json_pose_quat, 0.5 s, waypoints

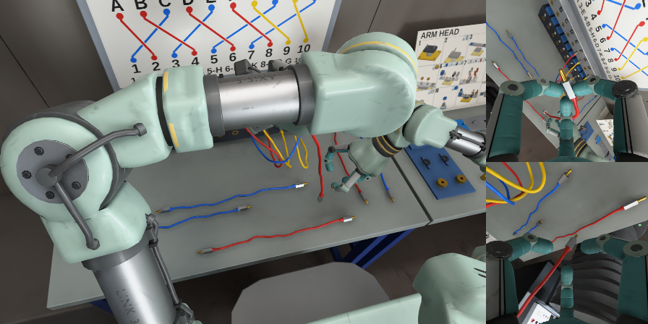R 412 -174 1034, 7 45 -89, -93 -30 -23, 42, tips 0 -29 132, 25 14 133, -25 14 133. L 418 28 1329, 66 14 -74, 74 0 67, 14, tips 0 17 133, 12 -7 132, -11 -7 131. Base. Camera 74 168 1698, 55 -16 -82, -23 -97 3
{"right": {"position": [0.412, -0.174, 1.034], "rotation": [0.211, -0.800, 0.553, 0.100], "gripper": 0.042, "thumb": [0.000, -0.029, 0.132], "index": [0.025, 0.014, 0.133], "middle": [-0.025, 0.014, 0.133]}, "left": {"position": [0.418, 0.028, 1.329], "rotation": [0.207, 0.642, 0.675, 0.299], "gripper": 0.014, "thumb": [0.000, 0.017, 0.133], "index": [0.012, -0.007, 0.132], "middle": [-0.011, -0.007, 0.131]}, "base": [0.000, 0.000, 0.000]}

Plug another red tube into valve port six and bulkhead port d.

{"right": {"position": [0.412, -0.161, 1.029], "thumb": [0.000, -0.029, 0.133]}, "left": {"position": [0.420, 0.076, 1.238], "rotation": [0.202, 0.645, 0.676, 0.293], "gripper": 0.000, "thumb": [0.000, 0.011, 0.129], "index": [0.011, -0.002, 0.131], "middle": [-0.009, -0.001, 0.127]}}
